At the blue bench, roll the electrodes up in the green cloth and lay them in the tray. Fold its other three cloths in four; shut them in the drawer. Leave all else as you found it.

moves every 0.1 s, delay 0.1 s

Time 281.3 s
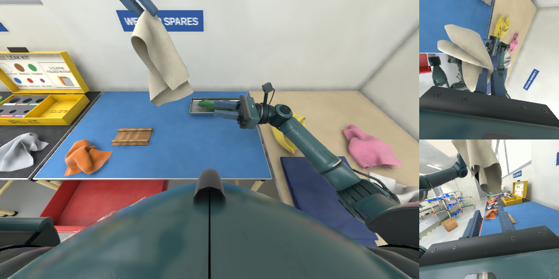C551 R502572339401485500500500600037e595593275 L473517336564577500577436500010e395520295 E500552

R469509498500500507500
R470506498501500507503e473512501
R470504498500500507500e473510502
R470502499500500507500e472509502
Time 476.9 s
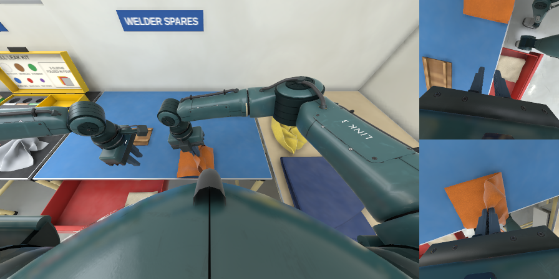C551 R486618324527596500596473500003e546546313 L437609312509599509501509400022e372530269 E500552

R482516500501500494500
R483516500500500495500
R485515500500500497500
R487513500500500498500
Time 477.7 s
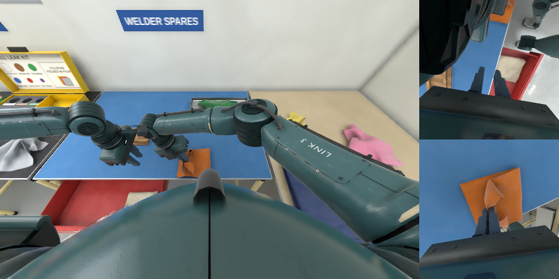C551 R476628324537593500593463501003e525554305 L437609312509599509501509400022e373530269 E500552

hold
R500500500
R499500500500500501511
R497501500500500503500
R495501500500500506522
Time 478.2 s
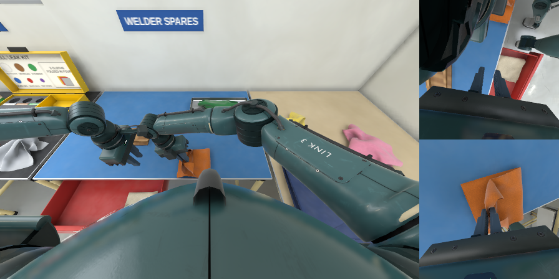C551 R475628324536593501593464501011e525555305 L437609312509599509501509400022e372530269 E500552

R493501500500500510500
R491501500500500513519
R491500501500501514500
R491500500500501514518
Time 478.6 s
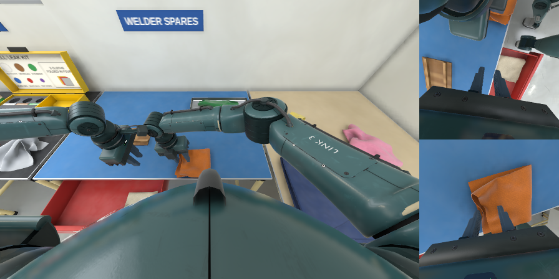C551 R471629324518598500598482500042e532555308 L437609312509599509501509400022e372530269 E500552

R491500500500500513500
R492500500500500511500e514500504
R495500500500500506500
hold
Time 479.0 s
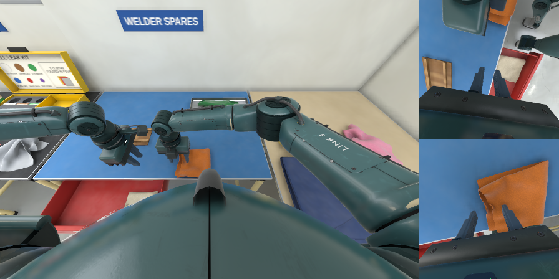C551 R468629324504600500600496500055e538556310 L437609312509599509501509400022e372530269 E500552

hold
R500492501500500501500
R501484502500500501505
R503479505500500501500
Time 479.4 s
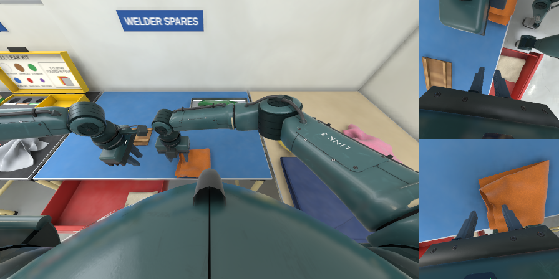C551 R468627324502600500600498500055e539555310 L437609312509599509501509400022e372530269 E500552

R506480508500500501506
R510487514
R513497519500500501503
R517501524
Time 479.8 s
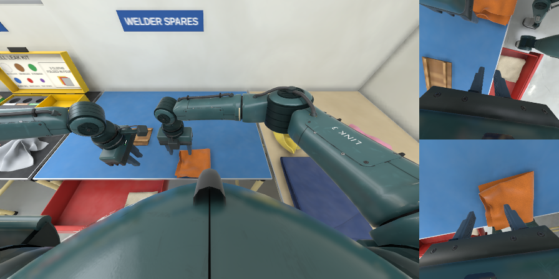C551 R471620329501600501600499500067e543551312 L437609312509599509501509400022e372530269 E500552

R519502527500500501503
R519502526
R517504525e508499501
R514511522e503501500
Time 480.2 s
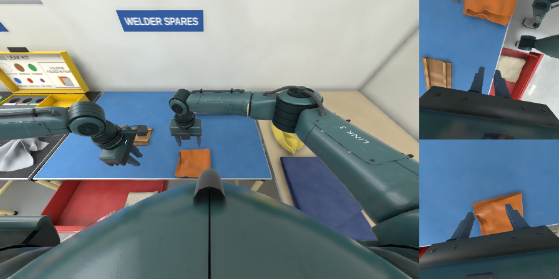C551 R479621340500600500600500500070e548552313 L437609312509599509501509400022e372530269 E500552

R513519520
R508522512
R503521505
R500516500
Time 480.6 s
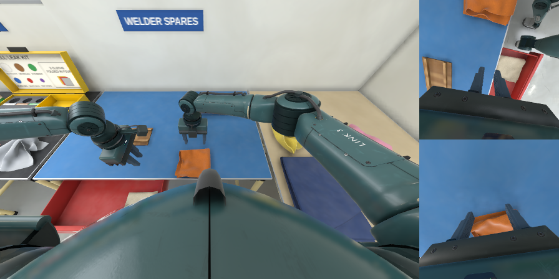C551 R483628346500600500600500500070e548554312 L437609312509599509501509400022e372530269 E500552

R499512498
R500506498
hold
R500500500
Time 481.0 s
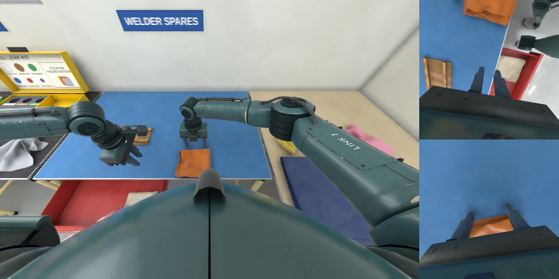C551 R483633346500600500600500500070e547557311 L437609312509599509501509400022e372530269 E500552

hold
L501501499500500500504
R500501498 L506502494
R500502496 L512505487500500500511
R500502494 L520508481501500499500
R500501493 L526511477501500499519
